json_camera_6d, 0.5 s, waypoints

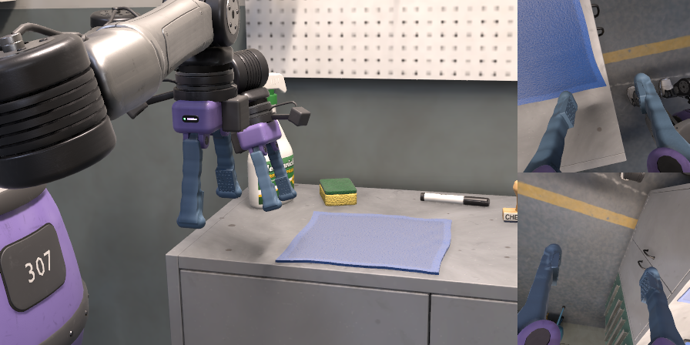R -54 33 908, 3 97 26, 32 -25 91, 100. L 32 38 1296, 29 95 6, -30 15 -94, 75. Camera 485, -3 -97 -26
{"right": {"position": [-0.054, 0.033, 0.908], "rotation": [-0.948, -0.053, 0.315, 0.318, -0.254, 0.913], "gripper": 0.100}, "left": {"position": [0.032, 0.038, 1.296], "rotation": [0.907, -0.261, -0.332, -0.302, 0.149, -0.942], "gripper": 0.075}}

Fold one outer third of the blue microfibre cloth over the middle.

{"right": {"position": [-0.054, 0.033, 0.908], "rotation": [-0.948, -0.053, 0.315, 0.318, -0.254, 0.913], "gripper": 0.100}, "left": {"position": [0.036, 0.050, 1.308], "rotation": [0.801, -0.531, 0.276, 0.406, 0.143, -0.903], "gripper": 0.061}}
